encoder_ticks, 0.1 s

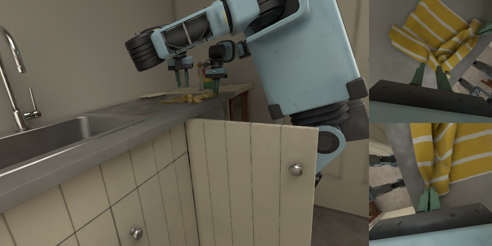R joints 93 43 -88 129 74 -80 -2, 358 -116 931, 5 18 -98, 100 -5 4, 2. L joints 92 29 -71 113 76 -94 10, 438 64 1000, 10 -18 -98, -93 -36 -3, 28. Torso joints 469. Base. Camera -94 836 1064, 56 -78 -26, -83 -55 -12
3105,2537,1049,3513,2890,1135,2029,2,3090,2379,1236,3329,2914,981,2166,28,469,0,0,2048

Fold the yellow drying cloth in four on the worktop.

3105,2537,1050,3512,2891,1135,2028,0,3091,2368,1243,3295,2898,983,2225,28,469,0,0,2048
